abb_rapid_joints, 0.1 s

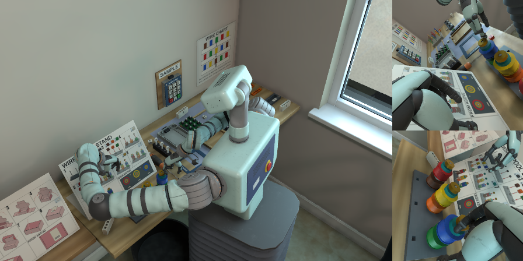R joints 42 36 -63 133 52 -99 82, 331 -24 118, 1 0 -100, 80 59 1, 26, tips 12 11 104, 13 64 105, 5 37 62. L joints 68 53 -63 82 134 -77 -41, 509 148 176, 0 0 -100, 9 100 0, 22, tips 13 -15 105, 13 -63 105, 5 -37 62. Torso joints 288. Base. Camera -379 940 1441, 39 -63 -67, -85 -52 0
T_ROB_R: MoveAbsJ [41.7,36.4,-62.9,132.5,51.9,-99.3,82.4], vmax, fine, tool0;
T_ROB_R: g_MoveTo 26.1;
T_ROB_R: Set_thumb [12.5,11.4,104.4];
T_ROB_R: Set_index [12.9,63.5,105.0];
T_ROB_R: Set_middle [5.5,36.7,62.5];
T_ROB_L: MoveAbsJ [68.2,52.8,-63.3,81.6,134.3,-77.3,-40.7], vmax, fine, tool0;
T_ROB_L: g_MoveTo 21.6;
T_ROB_L: Set_thumb [13.2,-15.4,104.6];
T_ROB_L: Set_index [12.8,-62.6,105.4];
T_ROB_L: Set_middle [5.4,-36.6,62.1];
Set_torso [288.4];
Set_base [0.0,0.0,0.0];

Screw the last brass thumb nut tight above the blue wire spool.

T_ROB_R: MoveAbsJ [44.7,37.7,-63.4,130.0,55.0,-90.5,71.3], vmax, fine, tool0;
T_ROB_R: g_MoveTo 27.9;
T_ROB_R: Set_index [12.9,67.5,105.0];
T_ROB_R: Set_middle [4.7,36.2,62.3];
T_ROB_L: MoveAbsJ [68.2,52.7,-63.3,81.5,134.3,-77.4,-40.7], vmax, fine, tool0;
T_ROB_L: Set_thumb [13.1,-15.5,104.6];
T_ROB_L: Set_index [13.1,-62.7,105.4];
T_ROB_L: Set_middle [5.4,-36.7,62.3];
Set_base [0.1,0.0,0.0];
